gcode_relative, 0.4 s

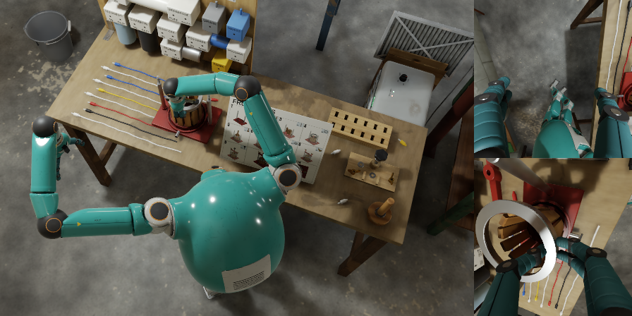R 507 13 184, 19 -12 -97, -87 44 -22, 10, tips 0 -15 146, 12 12 146, -12 12 146. L 361 469 315, 1 0 -100, 64 -77 1, 126, tips 0 75 145, 12 -74 147, -12 -74 147. Base. Camera -490 189 1771, 40 -18 -90, -35 -94 3

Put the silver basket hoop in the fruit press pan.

T1 G91 G1 X-1.4 Y3.3 Z-13.3 A0.3 B0.9 C-0.1 S0.0
